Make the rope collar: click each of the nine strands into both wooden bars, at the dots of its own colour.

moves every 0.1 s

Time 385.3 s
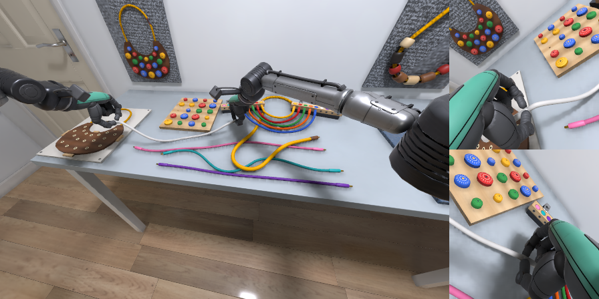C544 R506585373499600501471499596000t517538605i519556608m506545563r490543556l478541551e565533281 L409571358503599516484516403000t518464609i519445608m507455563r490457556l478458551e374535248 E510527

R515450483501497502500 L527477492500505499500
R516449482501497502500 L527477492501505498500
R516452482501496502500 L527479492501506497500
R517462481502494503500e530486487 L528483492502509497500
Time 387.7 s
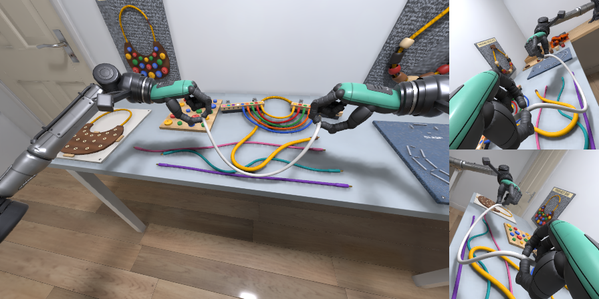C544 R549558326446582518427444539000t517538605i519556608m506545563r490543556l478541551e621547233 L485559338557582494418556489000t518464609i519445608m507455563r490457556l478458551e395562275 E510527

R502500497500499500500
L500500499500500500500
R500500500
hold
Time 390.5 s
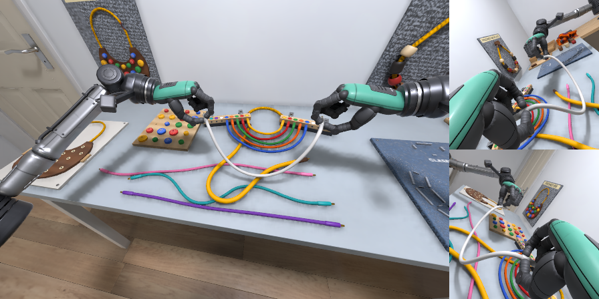C544 R549558325446582518427444538000t517538605i519556608m506545563r490543556l478541551e621547233 L486560337557582494418557490000t518464609i519445608m507455563r490457556l478458551e396562275 E510527

B529485501
B524488500
B518491500
B511495500
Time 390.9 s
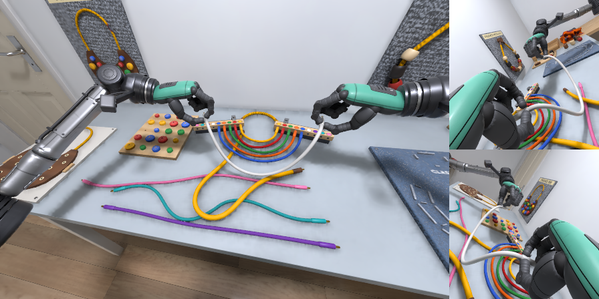C544 R549559325446582517427444539000t517538605i519556608m506545563r490543556l478541551e621547232 L486560337557582494418556490000t518464609i519445608m507455563r490457556l478458551e396562275 E510527

hold
hold
hold
hold
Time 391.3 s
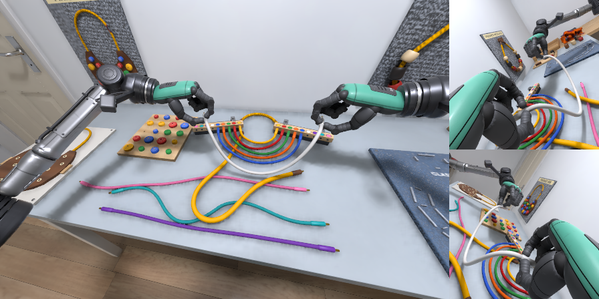C544 R549558326446582518427444538000t517538605i519556608m506545563r490543556l478541551e621547233 L486559338557582494418557490000t518464609i519445608m507455563r490457556l478458551e396562276 E510527

hold
hold
hold
hold
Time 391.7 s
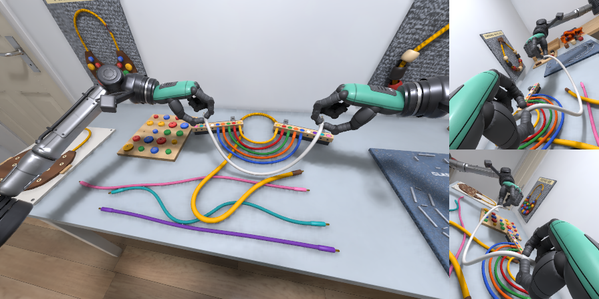C544 R549558326446582518427444538000t517538605i519556608m506545563r490543556l478541551e621547233 L486559337557582494418557490000t518464609i519445608m507455563r490457556l478458551e396562275 E510527

hold
hold
hold
hold
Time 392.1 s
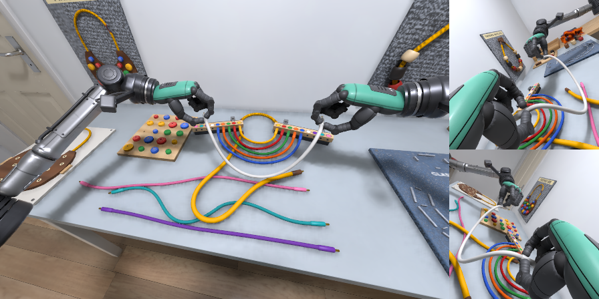C544 R549558326446582518427444538000t517538605i519556608m506545563r490543556l478541551e621547233 L486559337557582494418557490000t518464609i519445608m507455563r490457556l478458551e396562275 E510527

hold
hold
hold
hold
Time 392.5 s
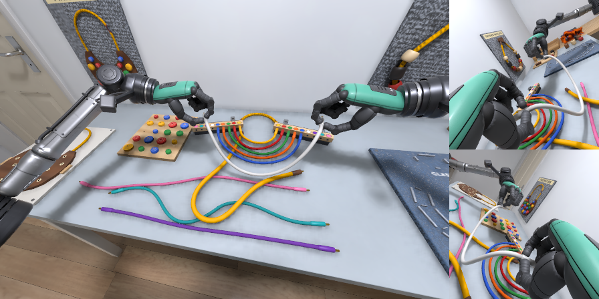C544 R549558326446582518427444538000t517538605i519556608m506545563r490543556l478541551e621547233 L486559337557582494418557490000t518464609i519445608m507455563r490457556l478458551e396562275 E510527

hold
hold
hold
hold
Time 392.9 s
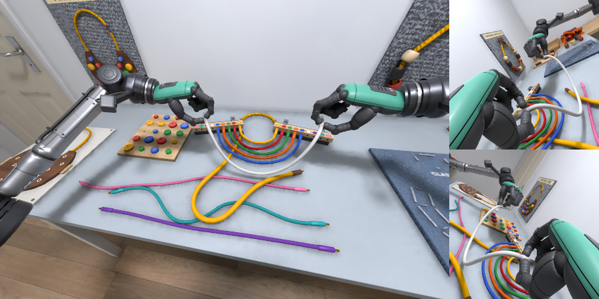C544 R549558326446582518427444538000t517538605i519556608m506545563r490543556l478541551e621547233 L486559337557582494418557490000t518464609i519445608m507455563r490457556l478458551e396562275 E510527

hold
hold
hold
hold
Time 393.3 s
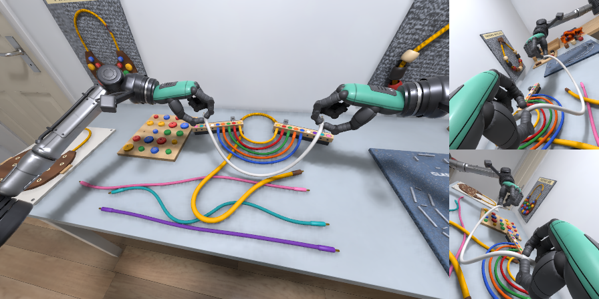C544 R549558326446582518427444538000t517538605i519556608m506545563r490543556l478541551e621547233 L486559337557582494418557490000t518464609i519445608m507455563r490457556l478458551e396562275 E510527

hold
hold
hold
R501505503 L500505503
